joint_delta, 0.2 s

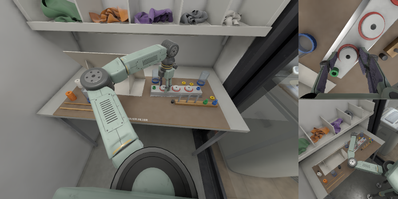R joints -44 100 83 96 80 95 -4, 747 -50 856, 0 0 -100, -77 -64 0, 56. Torso joints 578. Base. Head 5 49. Camera 234 6 1305, 66 5 -75, 8 -100 0

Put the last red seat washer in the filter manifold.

R500500500500500500500510 B500500500
